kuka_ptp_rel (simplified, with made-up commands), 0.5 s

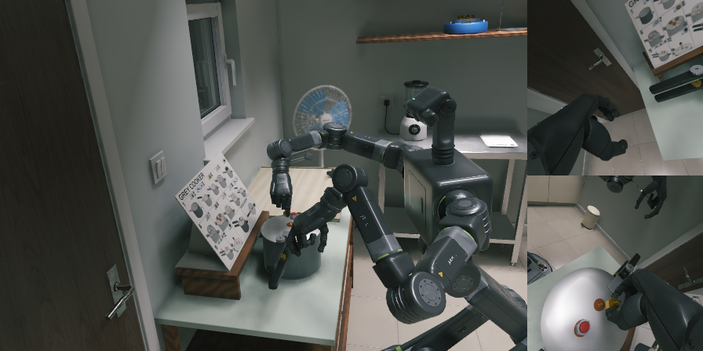R joints 106 42 -94 87 125 -68 -47, 497 -125 218, 0 -1 -100, 3 100 -1, 9, tips 15 31 124, 15 64 125, 7 45 63, -10 42 56, -22 42 51. L joints 78 49 -34 117 64 -113 47, 460 261 304, -1 0 -100, -100 -2 1, 44, tips 15 -17 124, 24 -76 125, 6 -77 126, -10 -41 66, -21 -39 60. Torso joints 259. Base. Camera 546 1216 911, 2 -93 -38, -100 1 -7

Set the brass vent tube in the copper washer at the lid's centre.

R: PTP_REL {A1 -1.47, A2 -0.17, A3 -0.03, A4 0.34, A5 -0.74, A6 1.11, A7 -0.47}
R: GRIP(0.0)
L: GRIP(43.9)
